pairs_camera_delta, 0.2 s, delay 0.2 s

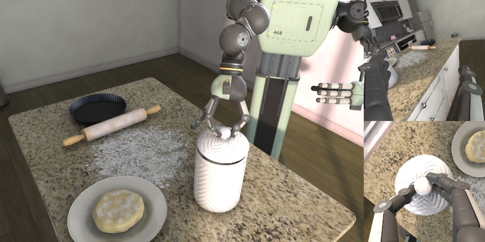R 112 25 784, -9 98 17, -98 -11 13, 24, tips 0 -23 144, 23 13 146, 0 19 146, -23 85 143. L 454 -101 979, -96 -11 26, 28 -20 94, 126, tips 0 76 145, 23 -74 147, 0 -74 147, -23 -74 147. Camera 686, 2 -83 -55

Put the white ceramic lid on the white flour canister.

R: position x=-3 y=+9 z=-1 rotation rx=-1.5 ry=+0.1 rz=+0.3 grip=-15 thumb thumb_x=+0 thumb_y=+14 thumb_z=-5 index index_x=+0 index_y=-11 index_z=-4 middle middle_x=+0 middle_y=-12 middle_z=-4 ring ring_x=+0 ring_y=+3 ring_z=-2 | L: position x=-1 y=+0 z=+0 rotation rx=-0.1 ry=+0.0 rz=-0.1
